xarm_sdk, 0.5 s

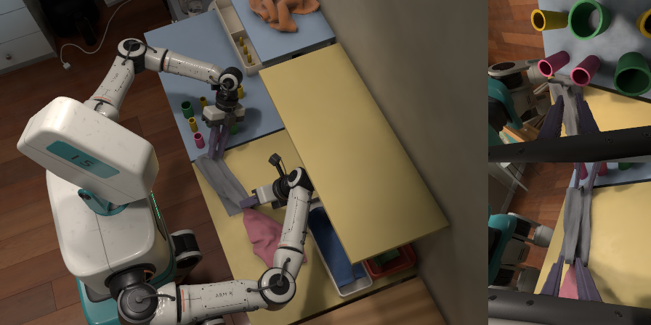R 383 34 57, -53 33 -78, 85 14 -51, 24. L 350 244 42, -42 -36 -83, 85 14 -50, 25. Base. Camera 267 -600 1515, 9 46 -88, 93 -35 -9
right.set_servo_cartesian([383.3, 34.2, 57.2, -146.6, -20.7, 86.5])
right.set_gripper_position(160)
left.set_servo_cartesian([350.4, 244.2, 41.9, -149.0, 14.6, 108.0])
left.set_gripper_position(166)
base.move(0.0, 0.0, 0.0)

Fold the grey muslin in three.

right.set_servo_cartesian([387.8, 34.1, 60.9, -146.7, -20.8, 86.6])
right.set_gripper_position(180)
left.set_servo_cartesian([353.9, 243.8, 44.8, -149.0, 14.5, 108.0])
base.move(0.2, 0.0, 0.0)
